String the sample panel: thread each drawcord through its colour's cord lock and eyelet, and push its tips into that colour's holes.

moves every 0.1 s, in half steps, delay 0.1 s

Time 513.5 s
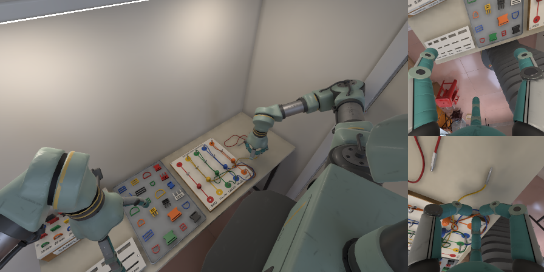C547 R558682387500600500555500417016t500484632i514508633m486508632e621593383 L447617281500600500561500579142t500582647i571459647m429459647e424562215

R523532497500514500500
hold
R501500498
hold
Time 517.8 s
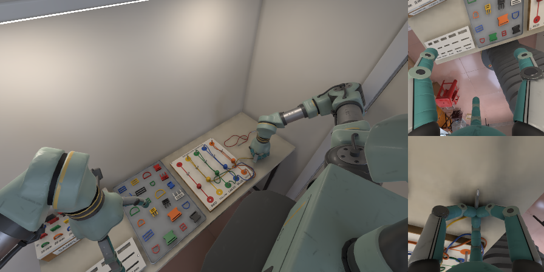C547 R564695391500600500553500415000t500492634i506505634m493504634e621595382 L447617281500600500561500579142t500582647i571459647m429459647e424562215

R496456494500504500500t500505497i495496497m505497497
R490438489500508500500
R482426481500514500500
R472416474501524498500
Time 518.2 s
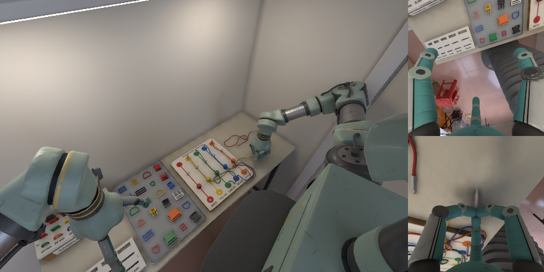C547 R563688390500600500551500414000t500492634i506505634m493504634e624594381 L447617281500600500561500579142t500582647i571459647m429459647e424562215

R463404466499532497500
R455396458499538497500
R450392451499544497500e468484518 Le499504502
R440406442500552496500i495496496m506496496
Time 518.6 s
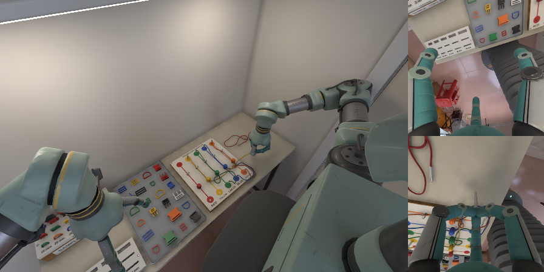C547 R557672385501600500535500406000t500492634i506505634m493504634e624591381 L447617281500600500561500579142t500582647i571459647m429459647e424562215

R428426435500562496500i494496495
R418456424500572496500t500506496m507496495
R410480418500578496500
R407496414501582494500
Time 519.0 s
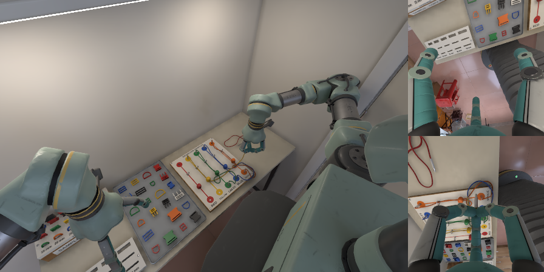C547 R545658374503600499498500400000t500492634i506504634m493504634e612589387 L447617281500600500561500579142t500582647i571459647m429459647e424562215

R405500414502582495500
R409506415502578495500e353526520
R414516418503572497500
R424534426501556498500
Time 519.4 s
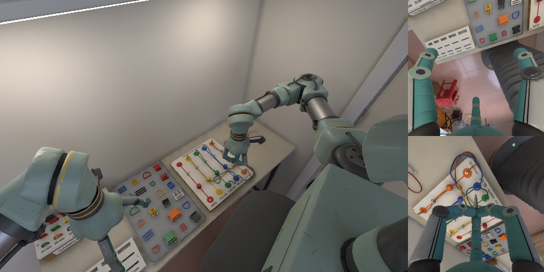C547 R528658359506600499450502413000t500492634i506505634m493504634e586593393 L447617281500600500561500579142t500582647i571459647m429459647e424562215

R436554438501538498500
R451568454500520500500
R464572464500510500500
R476566476
